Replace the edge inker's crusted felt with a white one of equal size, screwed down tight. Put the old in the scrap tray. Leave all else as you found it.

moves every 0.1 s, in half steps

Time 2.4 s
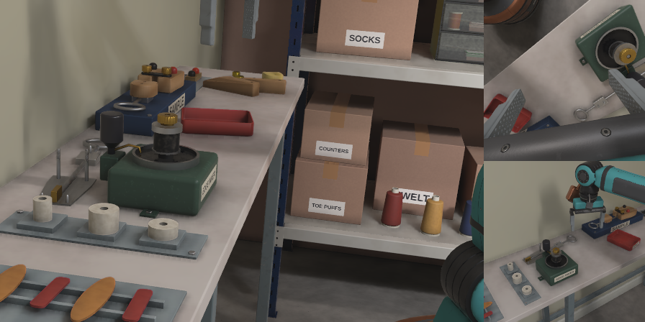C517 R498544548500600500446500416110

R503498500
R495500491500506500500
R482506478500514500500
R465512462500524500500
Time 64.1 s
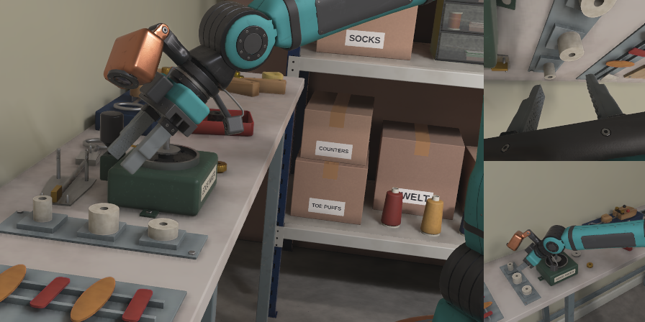C517 R464579485438573470544500410056

R486544467499490501500
R495524486
hold
R501500499500498500500
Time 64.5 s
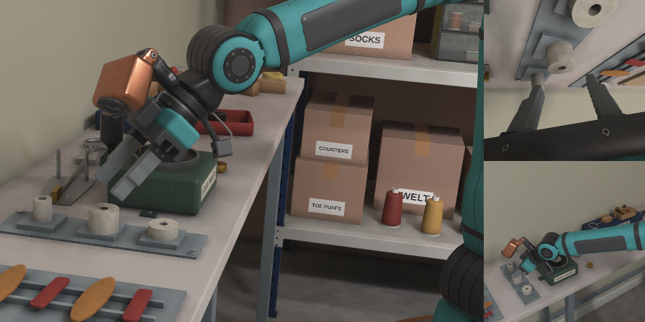C517 R462585481439572467547500412056

hold
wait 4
R504496502
hold
hold
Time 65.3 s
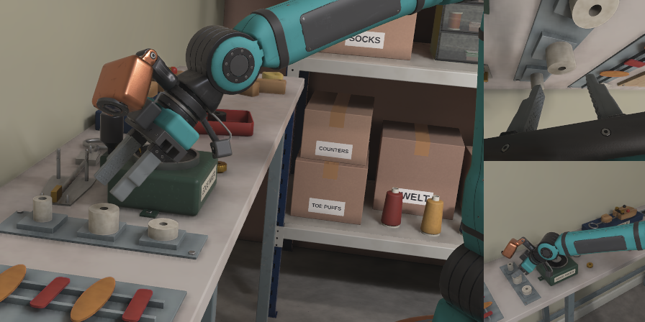C517 R462585481439572467548500412056

R499510499
R494524497
R492538494
R490542493
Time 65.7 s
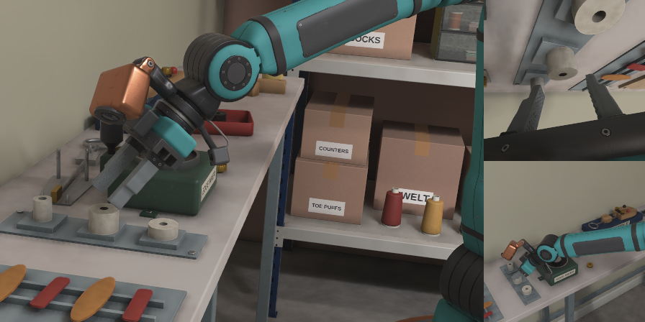C517 R461589480439572467548500412056

R492540494
R493532496
R497520497
hold
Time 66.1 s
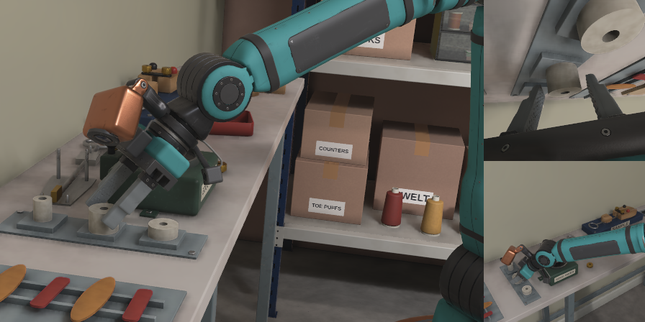C517 R459595479439572467548500412056

hold
R501496501500500500460
R501496501500500500460
R501496501500500500460
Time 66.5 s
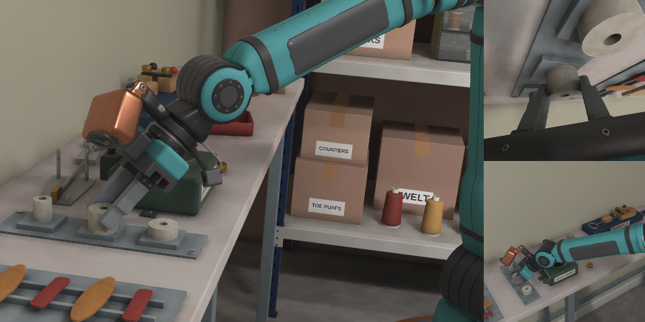C517 R459596479439572467548500412039

R503496500500500500490
R503496500500500500490
R503496500500500500490
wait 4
R503476500
R504452504500502500500
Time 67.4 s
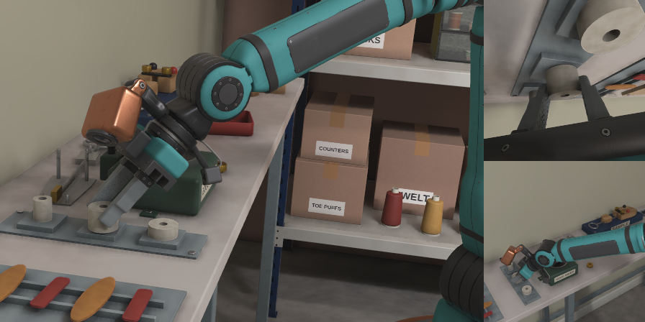C517 R459594479440573467548500412039

R511422523500506500500
R518406546499508501500
R527398570499510501500
R532402587501512501500
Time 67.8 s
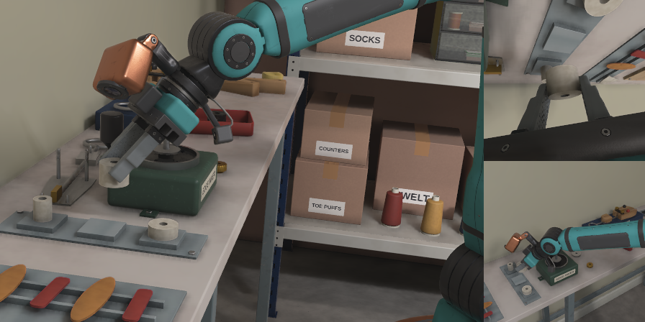C517 R462579487438572469544499410039

R536410597501512501500
R539418603501512501500
R541426609500512500500
R543434613500514500500
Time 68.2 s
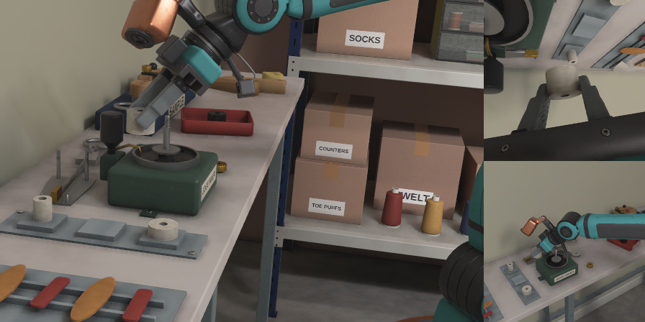C517 R468567502436572473538500408039

R543450613501512499500
R539470606501512499500
R531496580
R519516550500506500500
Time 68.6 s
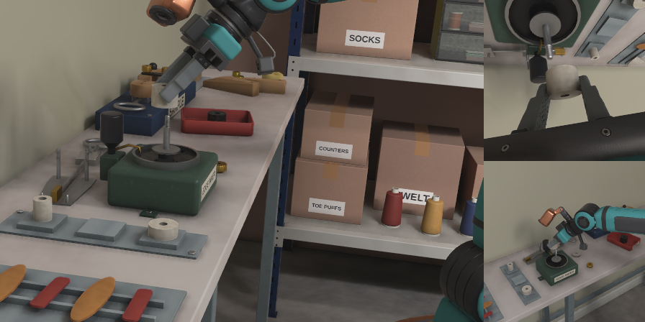C517 R474561520435572477532500405039

R512518524501504501500
hold
hold
hold
hold
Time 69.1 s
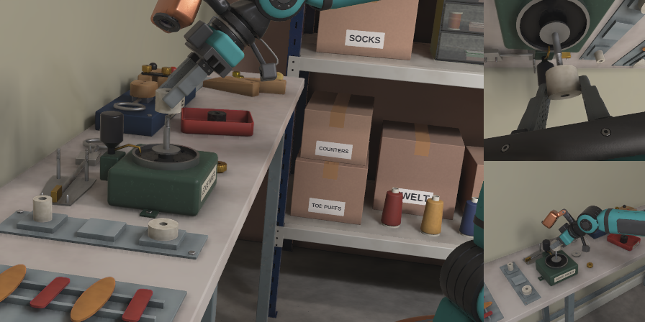C517 R475564523434572479531500405039

R500506500
R500514500
R500522500
R503526500
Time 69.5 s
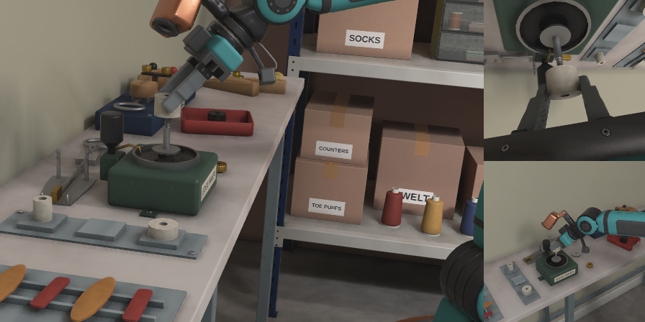C517 R475566523434572479531500405039

R503532500
R503538500
R501548501
R501552501
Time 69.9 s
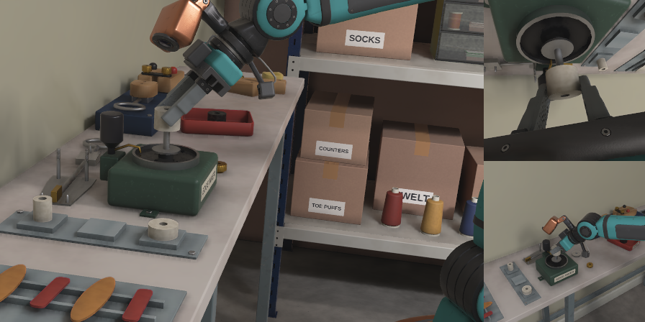C517 R475571523434572479531500405039

R501550501
R501542499
R503526500
hold
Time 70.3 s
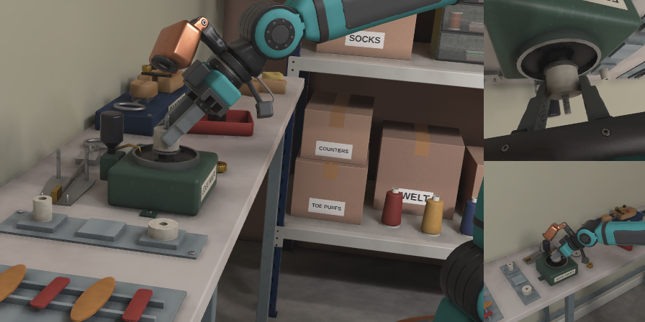C517 R475579523434572479531500405039

R503504500
hold
hold
R503504500500500500517
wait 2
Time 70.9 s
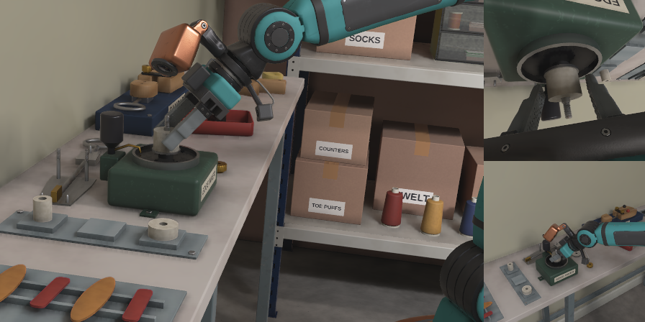C517 R475580523434572479531500405056

hold
R508486503
R517470506
R529452517500502500500
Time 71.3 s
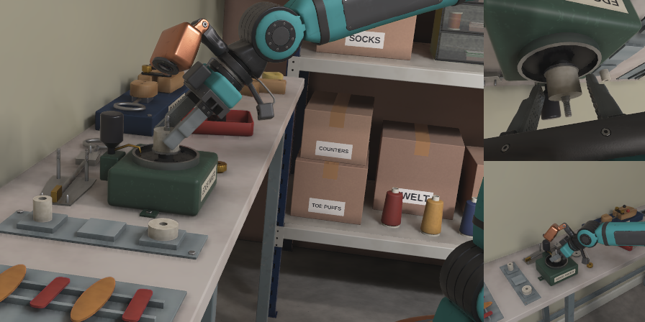C517 R476579523434572479531500405056

R539436527500506500500
R538442552500510500500
R527460582500514500500
R512492607501516499506
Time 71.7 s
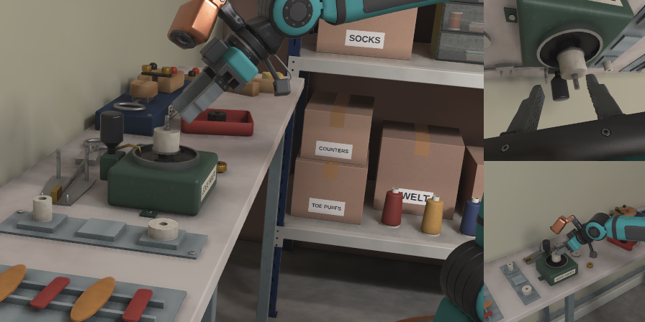C517 R482570531433572482526500403056

R496522619501518499500
R482546618501518499500
R472564614500518500500
R465574601500518500500
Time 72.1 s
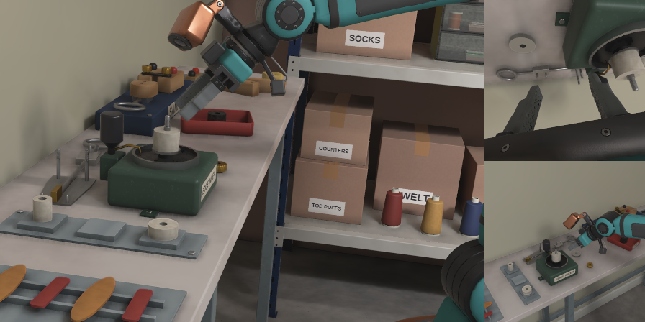C517 R480576550432573489516500401062

R463582586500518500500
R464578564501516499500
R470564541501512499500
R481542521
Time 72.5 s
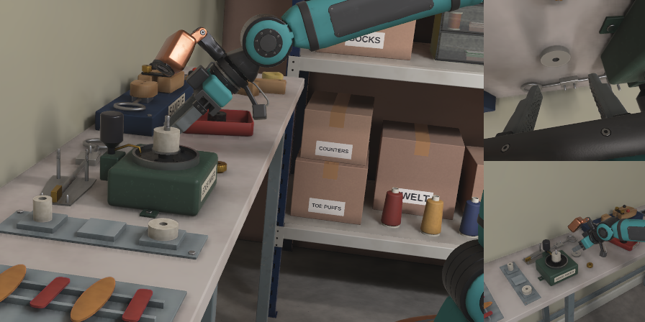C517 R473589563432573495507499400062

R491520508
R497506503501502501500
R501500501
hold
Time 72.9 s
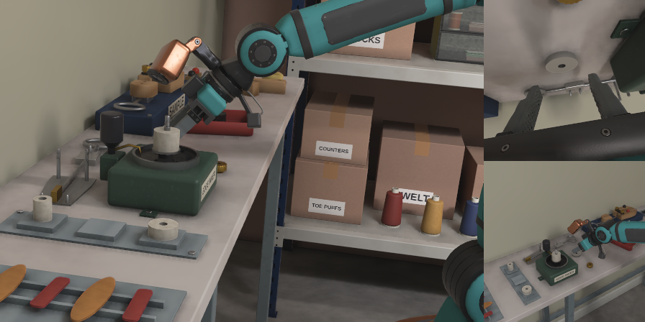C517 R472592564432573496506500400062

hold
R493516498
R485534498
R479546498
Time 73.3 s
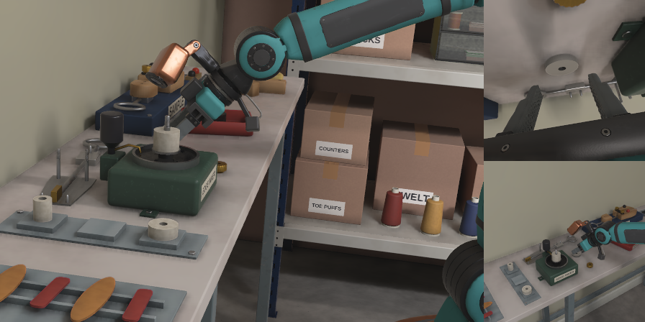C517 R472593564432573496506500400062

R480542499
R489528500
hold
hold
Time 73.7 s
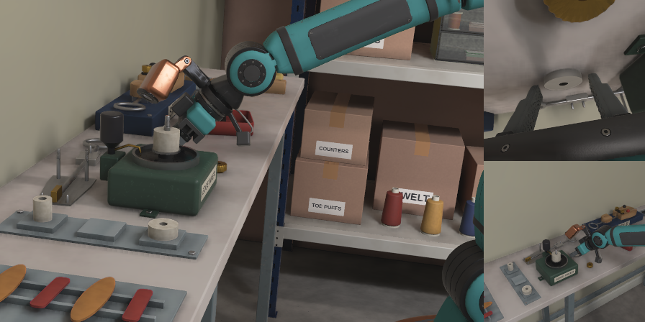C517 R468600564432573496506500400062

R501498499500500500460
R501498499500500500460
R501498499500500500460
R503498500500500500490
R501498501500500500490
R501498501500500500490
hold
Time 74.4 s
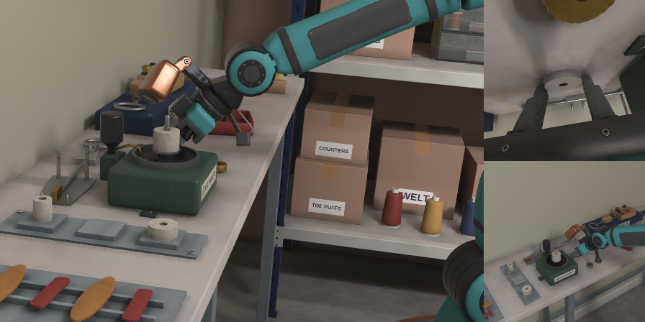C517 R468600564432573496506500400046

hold
hold
R503498500
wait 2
R503478500
R503454497500498500500
R506424483500494500500
R510404466500488500500
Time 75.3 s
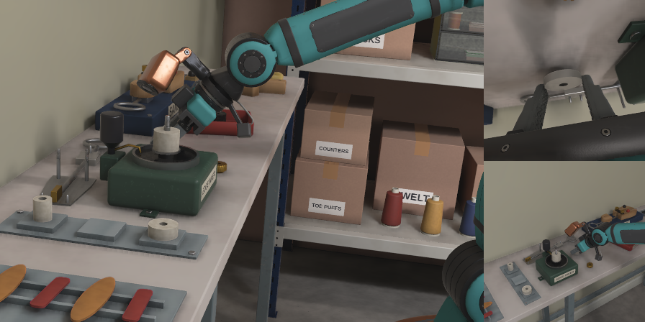C517 R468595563432573496507500400046

R512392448499486501500
R515390434499484501500
R518394423499484501500
R522400412500484500500
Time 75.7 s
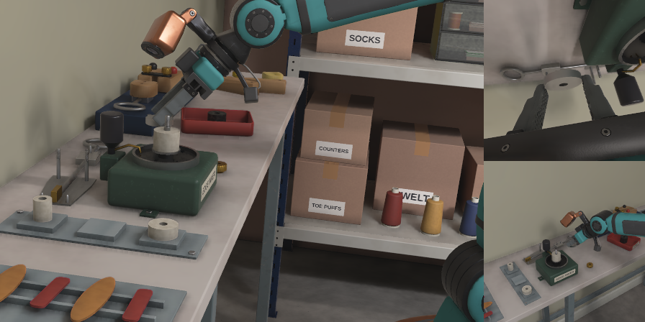C517 R470579554432573490514500401046

R523412402500484500500
R524426393500484500500
R524450390499484501500
R524472393499484501500
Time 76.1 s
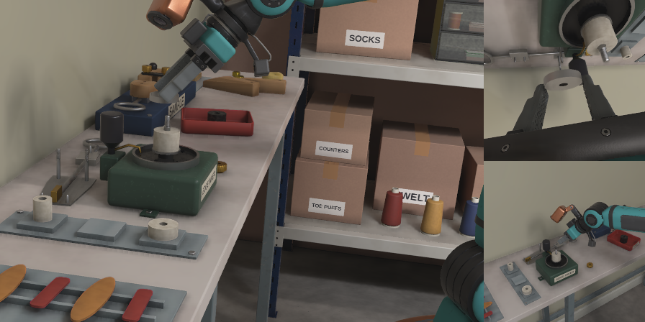C517 R473564535434573484524501403046

R520496416497486500500
R515512442
R509516472500494500500
hold
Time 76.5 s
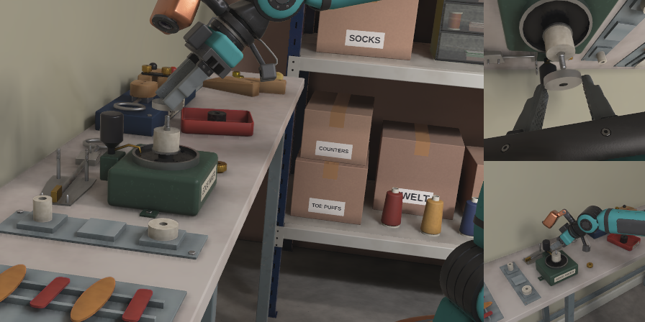C517 R475565524435573479530500405046

hold
R503498500
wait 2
R503504500
R503512500
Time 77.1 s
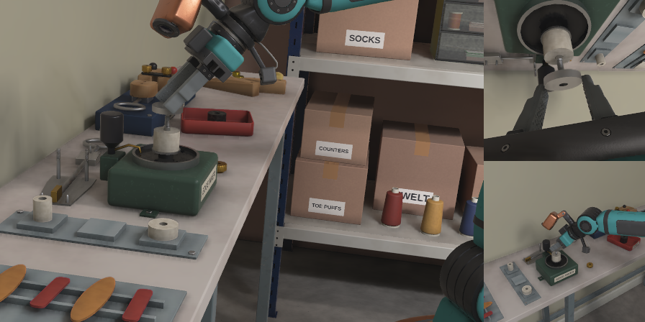C517 R476566523435573479531500405046

R503518500
R503518500
R503520500
R503522500
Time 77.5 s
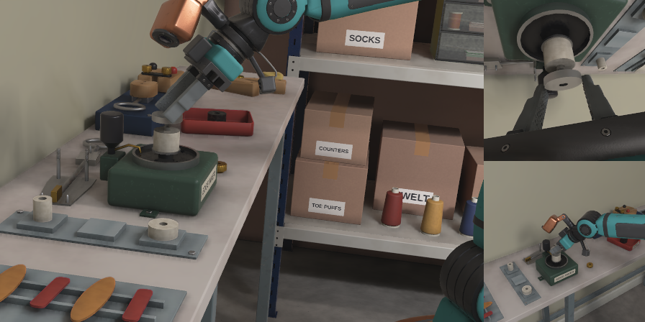C517 R476570523435573479531500405046

R501524501
R501522501
hold
R503506500
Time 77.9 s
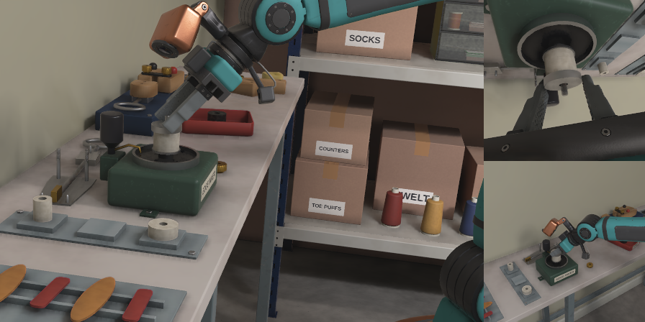C517 R475573523435573479531500405046

hold
hold
R503500500499500499516
hold
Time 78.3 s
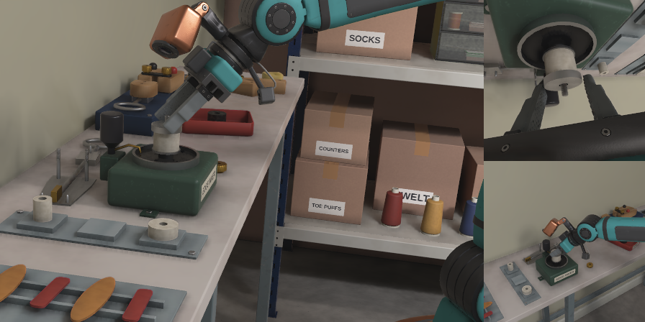C517 R475574523435573479531500405049

hold
hold
R504494502
R513480505
R522466509501500499500
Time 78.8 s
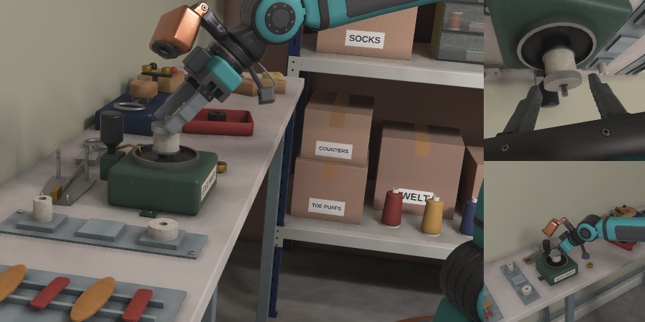C517 R476573523435573479531499405062

R535460520506494495500
R541466530510488488500
R544484544515482481500
R541502555518478475500
